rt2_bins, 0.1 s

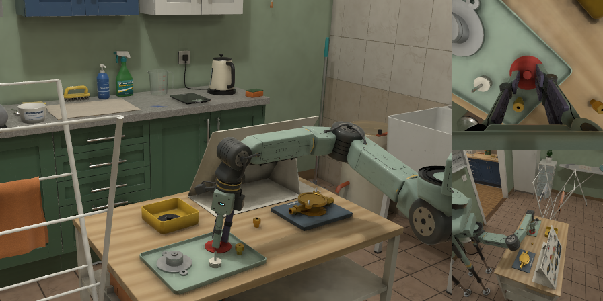R 744 150 32, 14 4 -99, 28 -96 0, 30. Base. Camera 95 1178 681, 50 -81 -31, -85 -53 3

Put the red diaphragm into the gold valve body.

0 129 128 128 128 128 128 191 128 128 128
